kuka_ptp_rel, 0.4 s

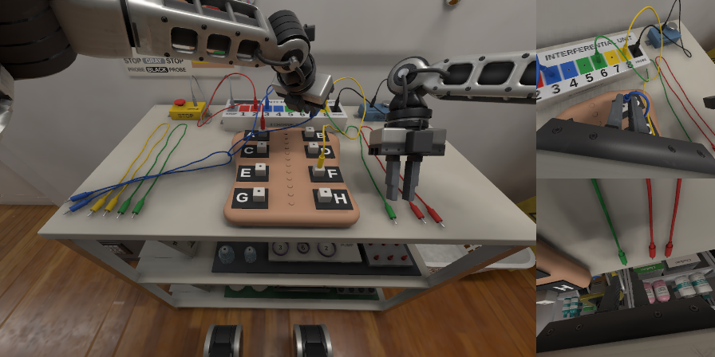R joints 109 45 -120 90 -50 105 41, 359 -253 57, -64 2 -77, -3 -100 0, 20. L joints 112 3 -112 75 -90 43 42, 578 -107 119, 53 -39 -75, -59 -81 0, 11. Torso joints 231. Base. Head 0 46. Camera 121 0 345, 70 0 -72, 0 -100 0

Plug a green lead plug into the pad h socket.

R: PTP_REL {A1 -2.28, A2 -0.09, A3 -0.41, A4 -0.26, A5 -1.54, A6 -1.95, A7 -0.81}
L: PTP_REL {A1 -0.06, A2 -0.07, A3 -1.05, A4 1.77, A5 -1.52, A6 -0.28, A7 2.88}
L: GRIP(0.0)
